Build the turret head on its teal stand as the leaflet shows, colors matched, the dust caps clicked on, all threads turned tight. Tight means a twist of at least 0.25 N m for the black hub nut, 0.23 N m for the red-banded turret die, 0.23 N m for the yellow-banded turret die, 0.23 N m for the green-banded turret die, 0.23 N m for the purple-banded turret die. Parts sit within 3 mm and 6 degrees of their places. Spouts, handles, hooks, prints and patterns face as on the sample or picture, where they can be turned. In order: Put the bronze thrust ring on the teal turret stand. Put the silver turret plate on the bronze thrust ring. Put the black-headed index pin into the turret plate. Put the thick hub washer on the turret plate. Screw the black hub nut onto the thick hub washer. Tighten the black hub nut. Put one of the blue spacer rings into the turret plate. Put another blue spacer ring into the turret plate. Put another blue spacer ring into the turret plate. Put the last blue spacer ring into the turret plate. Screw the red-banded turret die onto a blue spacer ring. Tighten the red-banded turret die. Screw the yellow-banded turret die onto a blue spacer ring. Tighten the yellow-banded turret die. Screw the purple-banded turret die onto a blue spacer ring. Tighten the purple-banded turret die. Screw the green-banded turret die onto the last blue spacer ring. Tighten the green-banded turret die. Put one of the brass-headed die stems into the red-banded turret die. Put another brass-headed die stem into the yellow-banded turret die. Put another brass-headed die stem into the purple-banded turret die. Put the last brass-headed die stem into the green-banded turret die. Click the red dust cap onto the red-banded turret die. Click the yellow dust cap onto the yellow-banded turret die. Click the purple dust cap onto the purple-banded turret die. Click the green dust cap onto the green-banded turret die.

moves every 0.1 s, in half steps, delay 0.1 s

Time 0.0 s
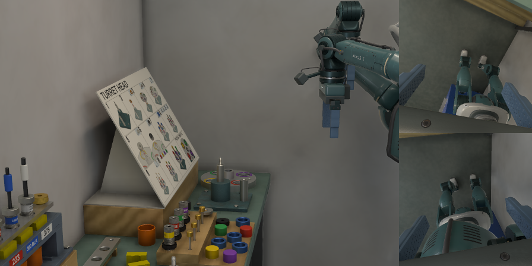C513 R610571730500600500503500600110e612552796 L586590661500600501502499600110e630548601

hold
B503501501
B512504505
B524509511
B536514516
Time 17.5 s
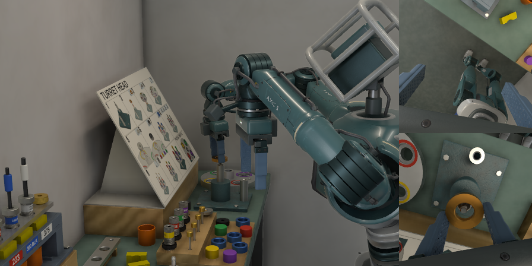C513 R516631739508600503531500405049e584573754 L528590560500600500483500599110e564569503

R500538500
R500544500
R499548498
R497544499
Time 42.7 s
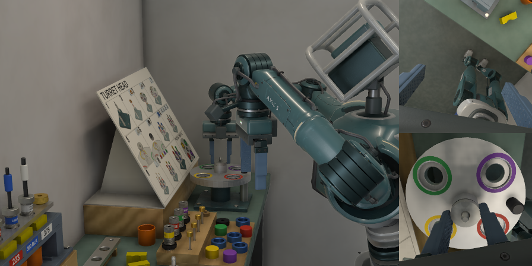C513 R518633739500600500600500500039e590583758 L528590560500600500483500599110e564569503

hold
R500500500500500500510
hold
hold
hold
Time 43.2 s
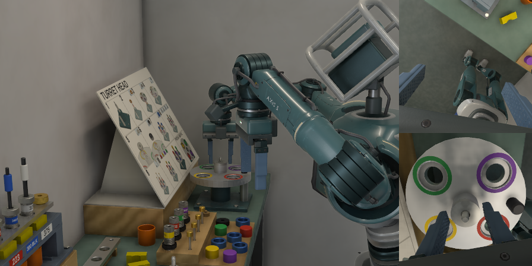C513 R518633739500600500600500500049e590583758 L528590560500600500483500599110e564569503

R500490500
R500472500
R500458484500490500500
R501456456500472500500
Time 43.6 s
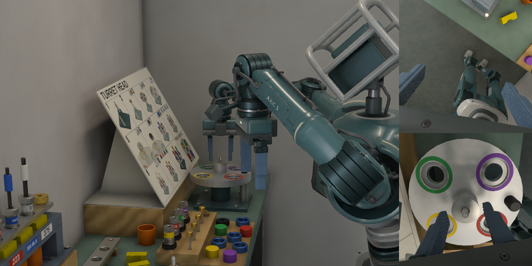C513 R518629739500600500600500500049e590582758 L528590560500600500483500599110e564569503

R501474428500454500497
R499506409500440500500e472482486
R499532400499434498500e464490486
R500542397500432500500e459498484
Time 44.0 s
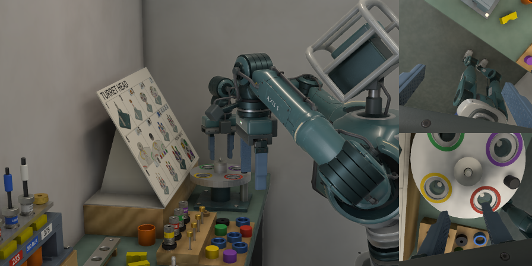C513 R518626724500600500594500535046e586579756 L528590560500600500483500599110e564569503

R501546399500434500500e453502481
R501546399500436500500e448502477
R499544400499436498500e443502472
R499546400499434498500e437504465
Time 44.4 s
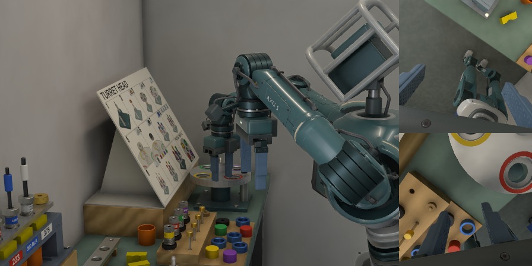C513 R517636702500600501566500575046e575578752 L528590560500600500483500599110e564569503

R500548410498440501500
R501554424498450501500
R501552449498468501500
R499546478500486500500
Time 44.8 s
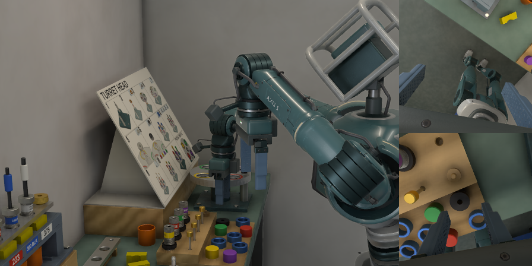C513 R517646685500600500532500595046e563581745 L528590560500600500483500599110e564569503

R499532494500496500500
R500516500
hold
hold
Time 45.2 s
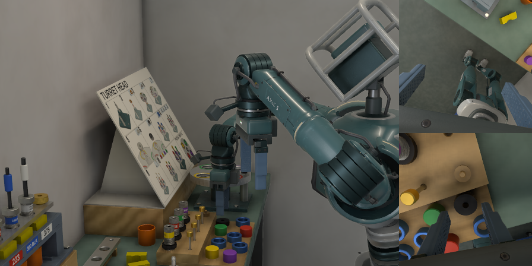C513 R517652683500600500528500596046e560584743 L528590560500600500483500599110e564569503

hold
R500512500
R500524500
R501534502
R500534500
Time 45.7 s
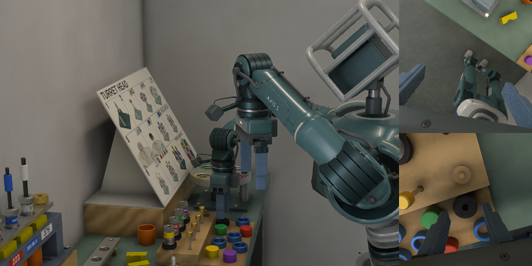C513 R517655683500600500529500596046e560585743 L528590560500600500483500599110e564569503

R500532500
R500526500
R500514500
hold
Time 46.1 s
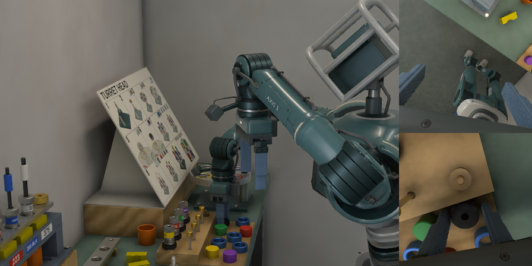C513 R517661683500600500529500596046e559588743 L528590560500600500483500599110e564569503

hold
hold
R500500500500500500483
hold
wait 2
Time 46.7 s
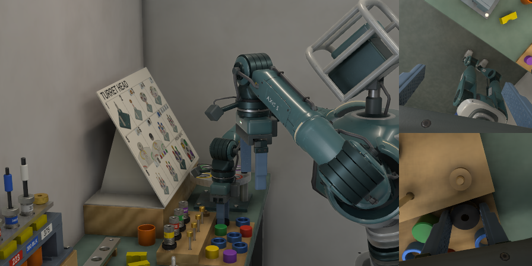C513 R517662683500600500529500596036e559588743 L528590560500600500483500599110e564569503

hold
hold
R500490500500500500490
R500472500e505480502
R499448507
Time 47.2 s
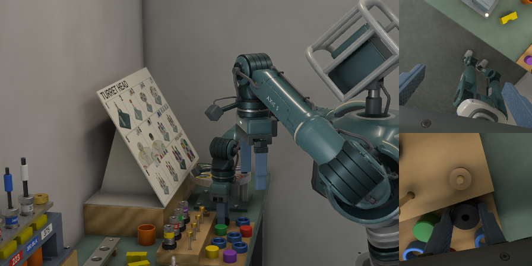C513 R517660683500600500529500596036e559588743 L528590560500600500483500599110e564569503

R500426521500498500500
R498418542500496500500
R499424564500494500500
R500430582500492500500
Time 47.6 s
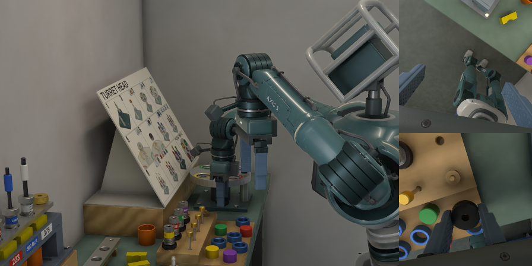C513 R517646689500600500527500596036e564582745 L528590560500600500483500599110e564570503

R499432588500492500500
R499432588502492499500e550484524
R499432583502494499500e545484518
R500432582502494499500e538490515
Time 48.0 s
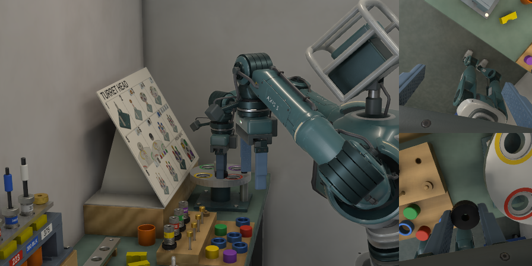C513 R517631707500600500521500598036e576579752 L528589560500600500483500599110e564570503

R499430583502492499500e535492513
R499428583500492500500e530488508
R499428583500494500500
R500436582502494499500
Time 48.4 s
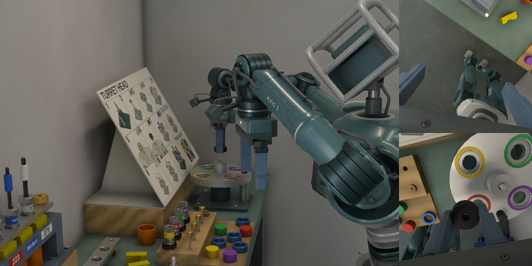C513 R517616725500600499516501599036e583577755 L528590560500600500483500599110e564570503

R500452578502494499500
R499478560503494501500
R499510531
R499524510
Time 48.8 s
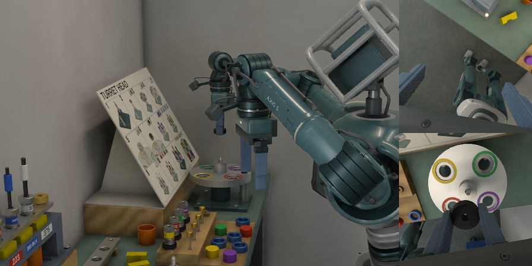C513 R517609739500600500511500599036e586576756 L528590560500600500483500599110e564570503

R499516503500500500500
R500504500
hold
hold
R501518497
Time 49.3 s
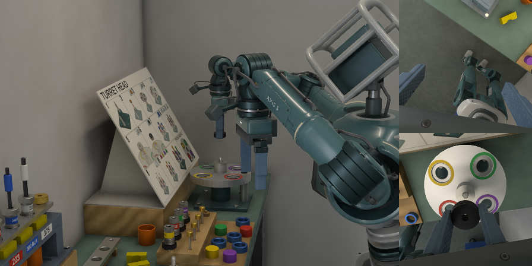C513 R517612740500600500511500599036e587578756 L528590560500600500483500599110e564570503

R502538499
R503554498
R503558498
R503550498e510512506
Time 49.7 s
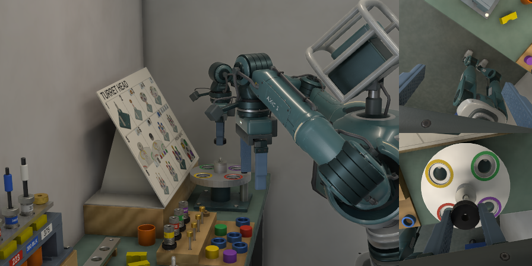C513 R518618739500600500511500599036e588580757 L528590560500600500483500599110e564570503

R502536499e506504503
R500524500
R500522500
hold
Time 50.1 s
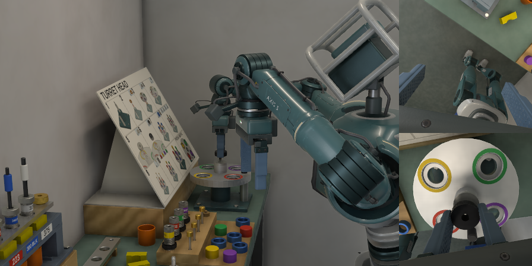C513 R518627739500600500511500599036e589582758 L528590560500600500483500599110e564569503

hold
hold
R500496500
R500476500
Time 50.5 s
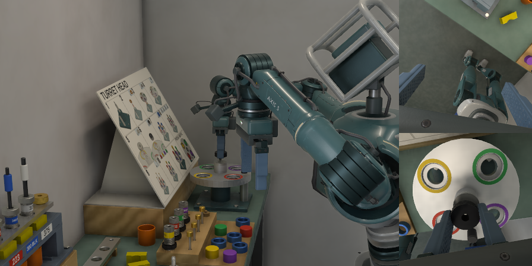C513 R518627739499600500512500599036e590582758 L529590560500600500483500599110e564569503

R498452501
R500438500
R497444504
R494458506
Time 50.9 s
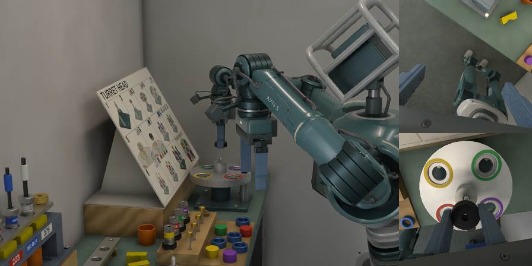C513 R518617739500600500511500599036e589580758 L528590560500600500483500599110e564569503

R494478506
hold
R500498500
hold
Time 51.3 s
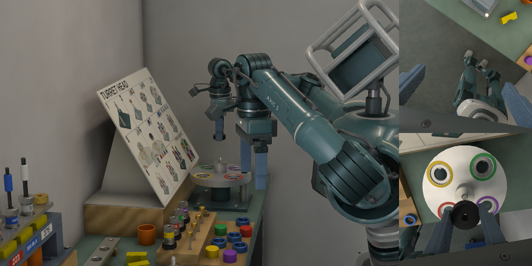C513 R517613740500600500511500599036e587578757 L528590560500600500483500599110e564569503

R500502500
R502516499
R503534498
R505548497
R504552495
